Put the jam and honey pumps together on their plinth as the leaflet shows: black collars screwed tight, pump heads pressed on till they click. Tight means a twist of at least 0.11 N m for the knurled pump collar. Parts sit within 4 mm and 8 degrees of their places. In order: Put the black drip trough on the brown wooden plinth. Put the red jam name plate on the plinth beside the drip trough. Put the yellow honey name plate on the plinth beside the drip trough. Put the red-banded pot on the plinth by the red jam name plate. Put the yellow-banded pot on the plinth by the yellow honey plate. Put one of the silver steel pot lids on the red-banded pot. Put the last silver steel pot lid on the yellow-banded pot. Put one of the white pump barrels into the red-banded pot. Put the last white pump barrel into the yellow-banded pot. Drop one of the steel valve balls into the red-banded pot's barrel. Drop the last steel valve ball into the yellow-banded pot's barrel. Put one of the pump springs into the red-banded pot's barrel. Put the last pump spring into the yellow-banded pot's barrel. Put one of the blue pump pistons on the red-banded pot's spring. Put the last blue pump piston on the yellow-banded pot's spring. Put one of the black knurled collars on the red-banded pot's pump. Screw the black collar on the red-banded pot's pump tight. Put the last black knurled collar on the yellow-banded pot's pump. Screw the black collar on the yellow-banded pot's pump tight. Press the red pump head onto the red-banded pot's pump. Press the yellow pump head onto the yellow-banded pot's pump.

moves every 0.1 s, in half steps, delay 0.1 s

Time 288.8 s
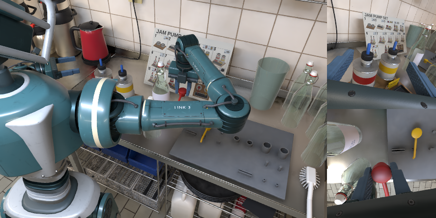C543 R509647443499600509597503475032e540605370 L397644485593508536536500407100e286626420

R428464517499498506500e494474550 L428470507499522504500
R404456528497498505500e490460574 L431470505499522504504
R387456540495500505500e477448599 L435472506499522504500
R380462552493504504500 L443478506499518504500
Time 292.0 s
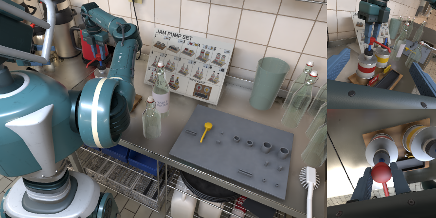C543 R419648504501600502591500459032e466594444 L376635487598512515515499401110e282616417

R500508500
R500514500
R500518500
R502520500
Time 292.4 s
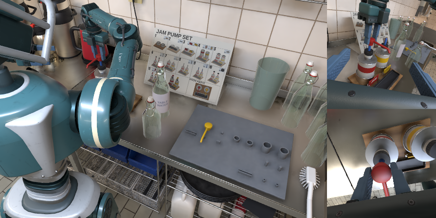C543 R419649504501600502591500459032e466594444 L376635487598512515515499401110e282616417

R502522500
R500526500
hold
R500518500
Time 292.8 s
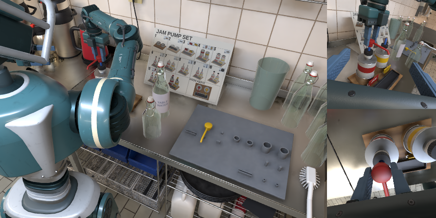C543 R419650504501600503591500459032e467595444 L376635487598512515515499401110e282616417

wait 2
R500508500
R500502500498500500515
R500500500
hold
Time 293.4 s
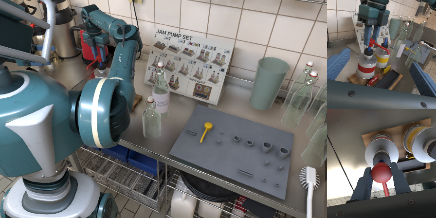C543 R419650504501600502591500459042e467595444 L376635487598512515515499401110e282616417

R500498500
hold
hold
R500470500
R504438499
